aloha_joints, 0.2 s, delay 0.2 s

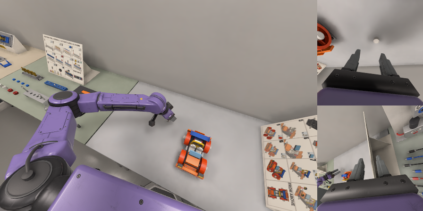R joints 115 115 87 93 87 92 -31, 402 -611 1151, 66 31 -68, -11 -86 -50, 36. L joints 74 46 89 113 -103 -70 59, 511 74 933, 38 -28 -88, 58 82 -1, 57. Torso joints 811. Base. Camera 122 22 1520, 59 19 -79, 30 -95 0
[1.295, 0.794, 1.550, 1.980, -1.800, -1.226, 1.029, 0.60, 2.001, 2.001, 1.516, 1.617, 1.520, 1.601, -0.535, 0.39, 0.811, 0.000, 0.000, 0.000]

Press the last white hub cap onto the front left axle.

[1.288, 0.713, 1.517, 1.882, -1.821, -1.326, 1.284, 0.60, 2.002, 2.003, 1.514, 1.619, 1.521, 1.599, -0.535, 0.39, 0.812, 0.000, 0.000, 0.000]
